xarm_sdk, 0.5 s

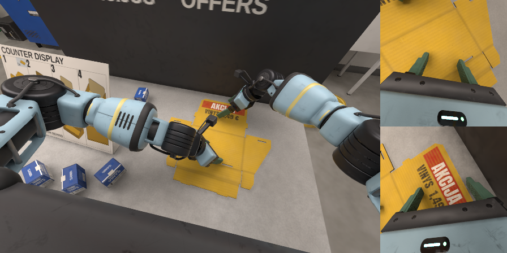R 690 -38 819, 16 54 -83, 93 -36 -6, 105. L 463 -6 818, 39 -43 -81, -75 -67 0, 70. Base. Head 12 52. Camera 188 16 1300, 60 13 -79, 21 -98 0
right.set_servo_cartesian([689.7, -37.5, 818.7, -176.1, -33.9, 66.5])
right.set_gripper_position(810)
left.set_servo_cartesian([463.3, -5.8, 818.3, 180.0, -35.6, -48.2])
left.set_gripper_position(540)
base.move(0.0, 0.0, 0.0)
head.move(11.9, 52.1)

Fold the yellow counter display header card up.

right.set_servo_cartesian([679.2, -36.4, 824.7, -175.5, -33.6, 66.3])
right.set_gripper_position(804)
left.set_servo_cartesian([463.2, -5.7, 812.5, 180.2, -35.0, -48.4])
left.set_gripper_position(541)
base.move(-0.2, -0.2, 0.0)
